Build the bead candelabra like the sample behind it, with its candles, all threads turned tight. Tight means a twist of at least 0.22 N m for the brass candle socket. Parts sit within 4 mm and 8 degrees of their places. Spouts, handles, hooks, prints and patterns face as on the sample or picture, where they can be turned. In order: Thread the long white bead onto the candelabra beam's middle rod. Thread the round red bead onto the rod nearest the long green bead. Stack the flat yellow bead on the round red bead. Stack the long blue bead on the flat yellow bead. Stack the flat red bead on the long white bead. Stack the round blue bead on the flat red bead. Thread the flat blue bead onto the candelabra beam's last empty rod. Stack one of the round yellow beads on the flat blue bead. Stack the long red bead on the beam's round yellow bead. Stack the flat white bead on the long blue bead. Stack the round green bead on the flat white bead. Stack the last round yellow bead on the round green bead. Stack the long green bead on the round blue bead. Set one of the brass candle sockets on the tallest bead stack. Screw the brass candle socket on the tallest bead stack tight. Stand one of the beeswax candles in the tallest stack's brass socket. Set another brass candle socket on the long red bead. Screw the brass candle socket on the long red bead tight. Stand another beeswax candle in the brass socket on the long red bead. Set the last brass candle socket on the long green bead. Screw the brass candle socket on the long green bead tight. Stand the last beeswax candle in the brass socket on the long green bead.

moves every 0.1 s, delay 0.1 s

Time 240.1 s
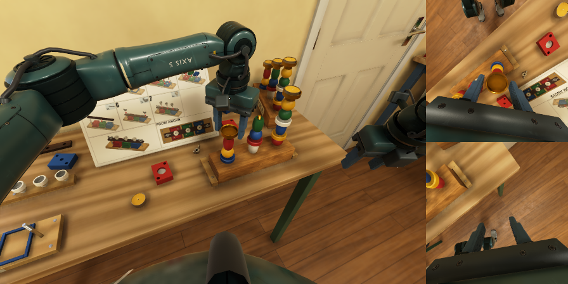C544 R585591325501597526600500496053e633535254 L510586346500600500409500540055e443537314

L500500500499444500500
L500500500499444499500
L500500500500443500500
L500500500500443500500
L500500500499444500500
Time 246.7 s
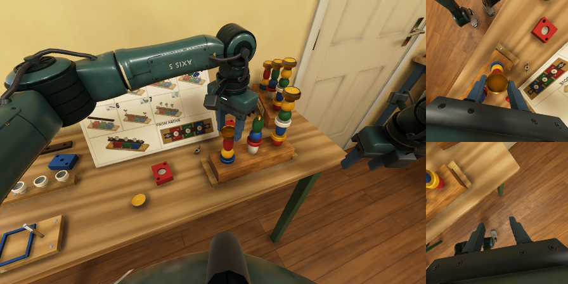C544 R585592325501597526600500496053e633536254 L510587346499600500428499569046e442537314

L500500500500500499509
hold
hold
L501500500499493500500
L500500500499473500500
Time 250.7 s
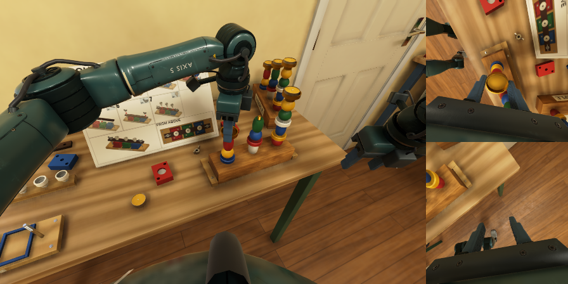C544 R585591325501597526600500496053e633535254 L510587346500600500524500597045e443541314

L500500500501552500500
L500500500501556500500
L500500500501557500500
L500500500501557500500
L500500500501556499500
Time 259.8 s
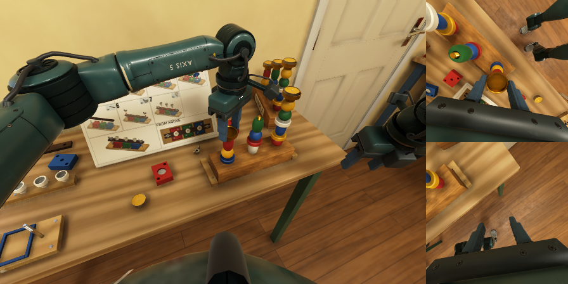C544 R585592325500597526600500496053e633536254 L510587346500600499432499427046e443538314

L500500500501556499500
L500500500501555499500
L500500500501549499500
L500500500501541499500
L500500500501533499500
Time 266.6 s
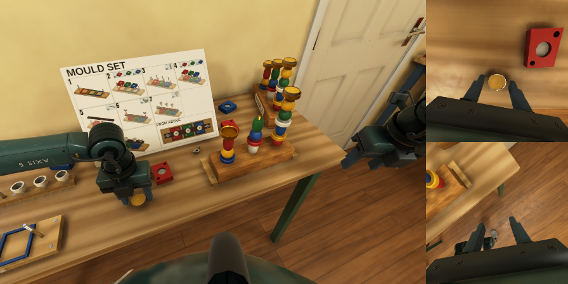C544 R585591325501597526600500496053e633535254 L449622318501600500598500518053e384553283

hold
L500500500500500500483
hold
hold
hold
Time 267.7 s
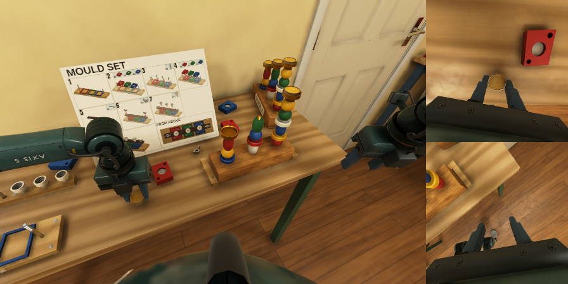C544 R586591325501597526600500496053e633535254 L450617318501600500598500518037e384552283

L519450506500505500500e511481517
L529455509500507500500
L540465513500510501500
L547473515500511500500
L550477516500511500500
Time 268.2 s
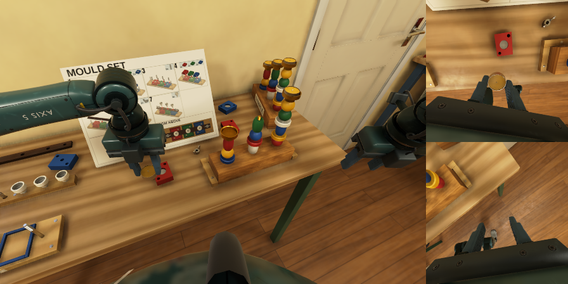C544 R586592325501597526600500496053e633536254 L464595323500600500600500506037e392544294

L550477516500509500500
L550476516500508500500
L550475515500508500500
L550475514500509499500
L549477514500510499500
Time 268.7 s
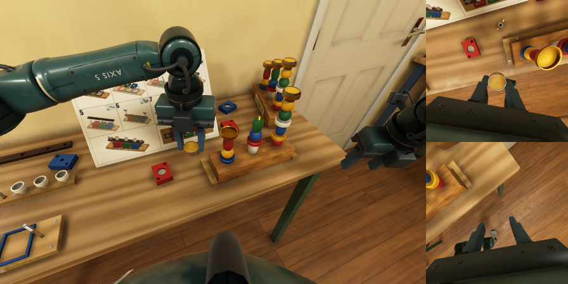C544 R585592325501597526600500496053e633535254 L490583331500600500599500490037e416539309

L545484516501509500500
L538492518501507500500
L524501517500505500500
L511507513
L503507507
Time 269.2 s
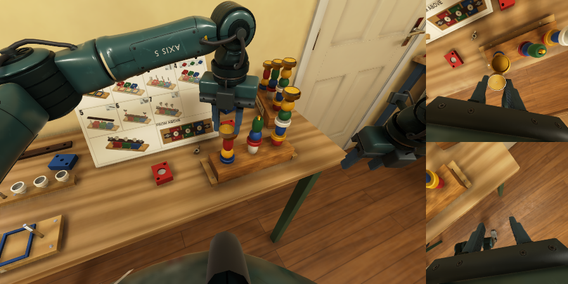C544 R585592325501597526600500496053e633536254 L508578340500600499597500477037e438534314

L500503503
L500500501501500499500
hold
hold
L500500503
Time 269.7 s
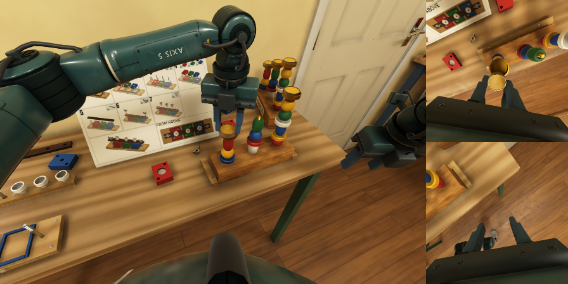C544 R585592325501597526600500496053e633536254 L509579341500600500597500476037e439535314

L502500507
L503500511
L504501513
L503504510
L501507506
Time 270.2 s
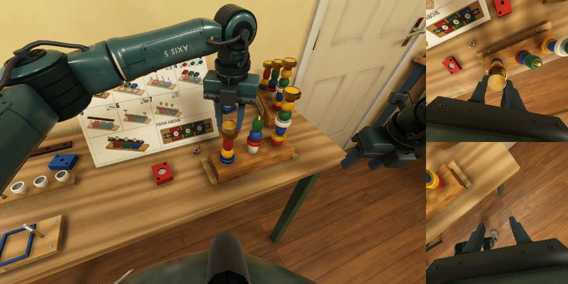C544 R585592325501597526600500496053e633536254 L510579346500600500597500477037e442535314

L500509502
L500509500
L500508500
L500506500
hold
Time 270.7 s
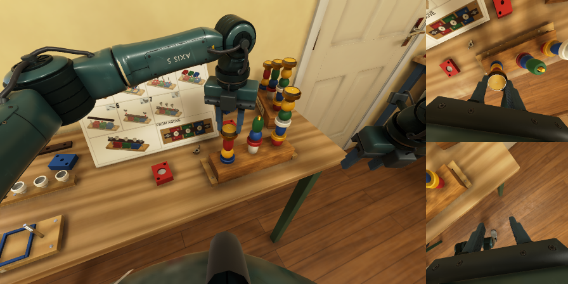C544 R585592325501597526600500496053e633536254 L510584347500600500597500477037e442537314

hold
L500500500
hold
L500500500500500500516
hold
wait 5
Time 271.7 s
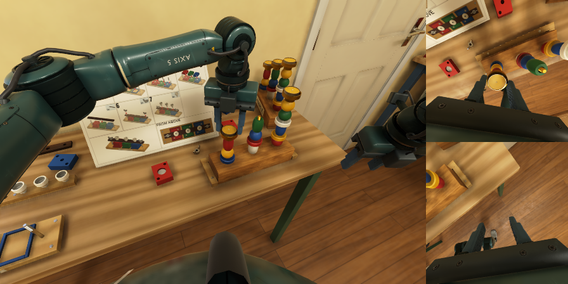C544 R585592325501597526600500496053e633536254 L510584346500600500597500477049e442537314

hold
L500499500
L499491500
L497481499500499500500
L487470496500497500500
L474465492500496500508
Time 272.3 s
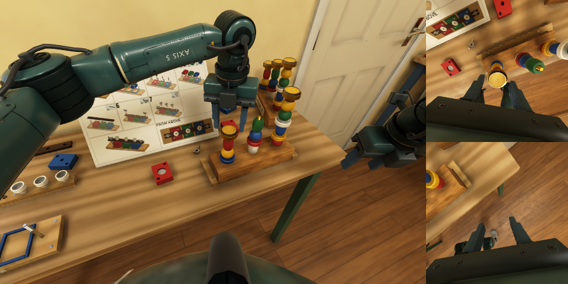C544 R585592325501597526600500496053e633536254 L509580346500600500597500477053e442535314

L460473488500494500500
L451487486500492500500
L446501484499490500500
L445509484499490500500
L446514483499491501500
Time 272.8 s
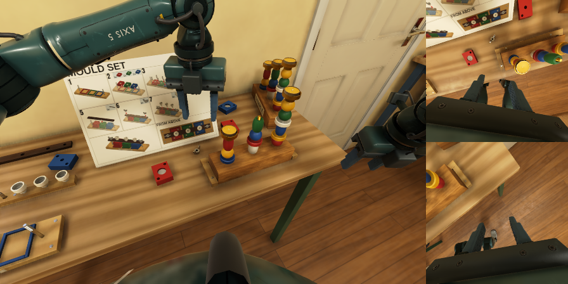C544 R585592325500597526600500496053e633536254 L489570340501600501599499489053e422532311

L446516484499491501500
L446517484499491500500
L446516484500491500500
L446515484500491501500e457504464
L446514484500491501500
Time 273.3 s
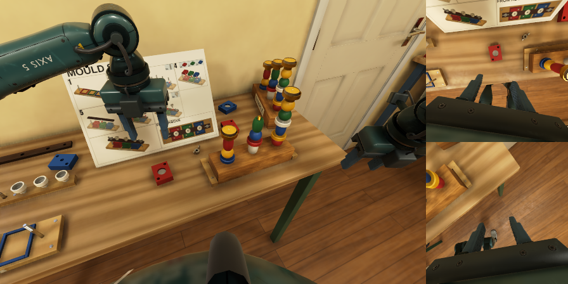C544 R586592325500597526600500496053e633536253 L461578331501600500600499505061e395537297

L447513484499491500500
L446513483499491500500
L446513484500491500500
L446512484500490501500
L446511484500490501500
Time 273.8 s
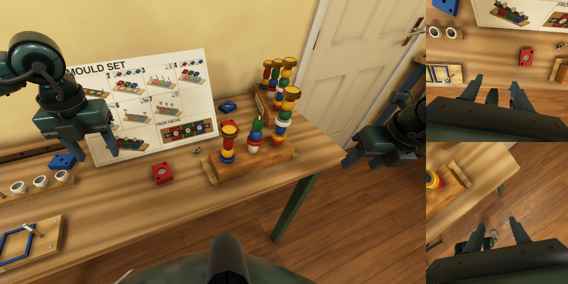C544 R586591325500597526600500497053e633535253 L434584322501600500598499522061e376539274

L446511484500491500500
L445511483500491500500
L445511483500491501500
L446510483500491501500
L446510484500491500500
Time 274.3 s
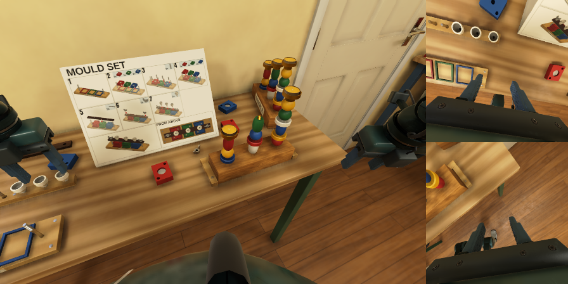C544 R586591325500597526600500496053e633535254 L405590313501600500592499538061e367538248

L445510484500491500500
L445510483500491501500
L445509483500491501500e501496473
L446509484500491500500e502498478
L446509484500491500500e502498481
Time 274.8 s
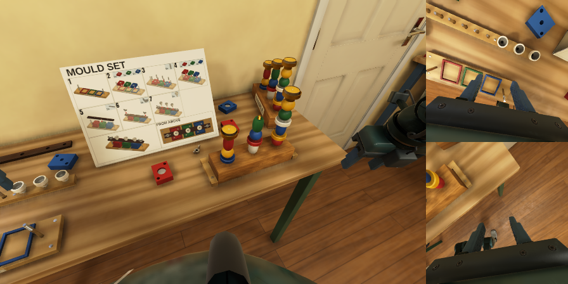C544 R585591325500597526600500496053e633535254 L377595304500600500585500553061e367535230

L445510483499491500500e502498486
L445508484500492501500e501500491
L446509483500492501500
L446509484500492501500
L446511483500491500500
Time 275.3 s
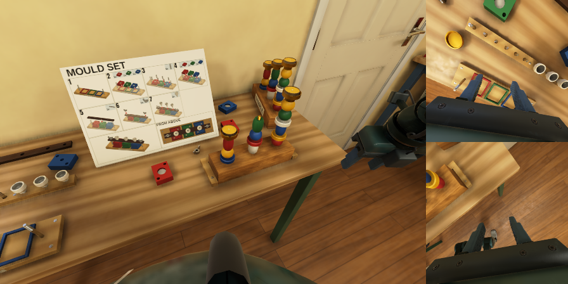C544 R585591325500597526600500497053e633535254 L349600295501600500576500565061e368535223

L447514484500492500500
L448517485500492501500
L455523487500493501500
L464527490500495501500
L478525494500497501500
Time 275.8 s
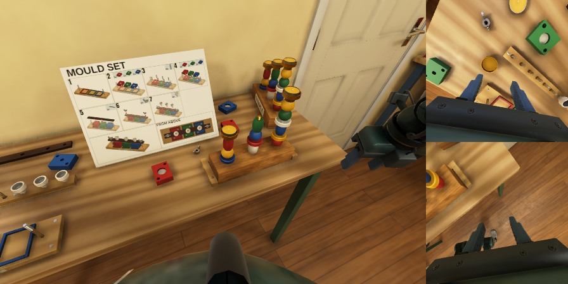C544 R585591325500597526600500496053e633536254 L322608287501600500566500575061e367536229

L490519498
L498510500
hold
hold
hold
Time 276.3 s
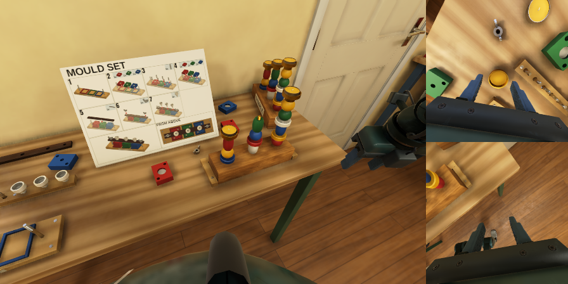C544 R586591325501597526600500496053e633536254 L316616285500600500564500577061e367537235

hold
L501501500
L502503501
L502507501
L502510501
L501510501
L500509500
